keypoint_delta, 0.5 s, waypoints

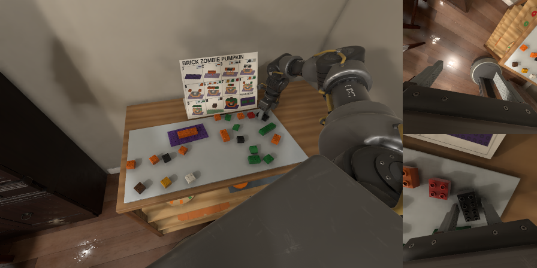R 342 592 631, 0 100 0, 77 0 64, 48. L -573 242 105, 0 100 0, 87 0 50, 110. Base. Head -30 50. Camera 617, 0 77 64, 100 0 0

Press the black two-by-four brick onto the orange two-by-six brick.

R500495500537501532463501469 L500500500 B500500500
